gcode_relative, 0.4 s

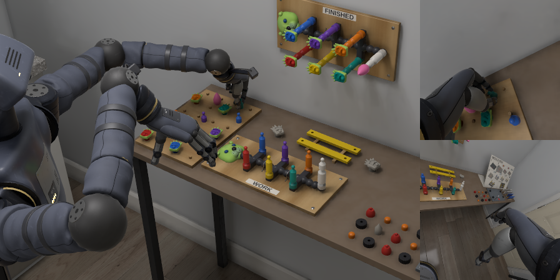R 433 -88 324, 0 0 -100, 100 0 0, 96, tips 15 -12 123, 21 106 124, 4 106 125, -13 107 122, -28 104 102. L 599 551 35, -1 0 -100, -50 -87 1, 5, tips 15 -32 125, 15 -61 126, 6 -44 74, -10 -40 66, -21 -39 59. Base. Camera 485 -1261 1205, 1 81 -58, 100 -5 -7

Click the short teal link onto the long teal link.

T2 G91 G1 X-21.6 Y-15.9 Z48.5 A0.5 B-0.1 C0.0 S0.0
T2 M100 (thumb) 0.1 -10.3 -2.9
T2 M100 (index) 1.1 8.7 -2.9
T2 M100 (middle) 0.1 0.0 -4.7
T2 M100 (ring) 0.1 -0.2 -4.8
T2 M100 (little) 0.6 -1.0 -4.6
